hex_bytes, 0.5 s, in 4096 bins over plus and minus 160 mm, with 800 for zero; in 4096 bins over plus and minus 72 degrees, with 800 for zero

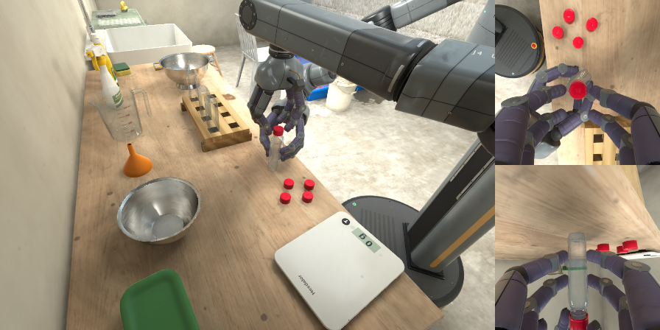R 90 434 548, -35 47 -81, 92 0 -40, 25, tips 22 -22 175, 22 22 175, -22 22 175, -22 -22 175. L 80 355 566, 0 100 0, -93 0 -36, 36, tips 22 28 175, 22 -27 176, -22 -27 176, -22 27 176. Camera 490, 1 67 75, 100 -2 0

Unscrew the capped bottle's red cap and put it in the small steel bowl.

800800800800800800EF57FF80C7FE80080080080080080080080080087B7158017FA80BE35C27800800800800800800800800800800800800
